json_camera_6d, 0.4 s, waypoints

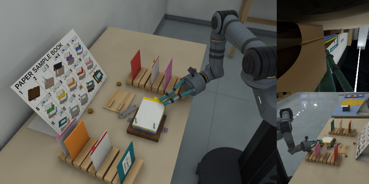R 113 44 1012, -83 49 -25, 51 86 -1, 16. Base. Camera 832, 0 -70 -72
{"arm": {"position": [0.113, 0.044, 1.012], "rotation": [-0.212, 0.132, 0.968, 0.508, 0.861, -0.006], "gripper": 0.016}, "base": [0.000, 0.000, 0.000]}

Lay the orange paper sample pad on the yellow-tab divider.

{"arm": {"position": [0.139, 0.014, 1.011], "rotation": [-0.229, 0.116, 0.967, 0.512, 0.859, 0.018], "gripper": 0.023}, "base": [0.000, 0.000, 0.000]}
